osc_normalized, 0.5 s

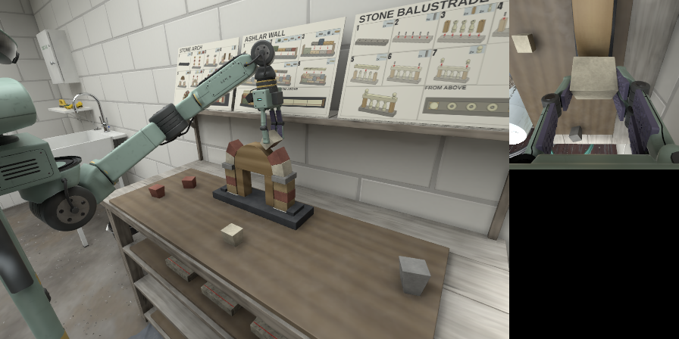R 761 -255 296, -1 -8 -100, 100 -1 0, 49. Base. Camera 125 -730 498, 70 61 -37, 64 -77 -7

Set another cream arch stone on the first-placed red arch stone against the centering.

[-0.005, -0.017, -0.109, -0.010, -0.008, -0.001, 0.29, 0.000, 0.000, 0.000]
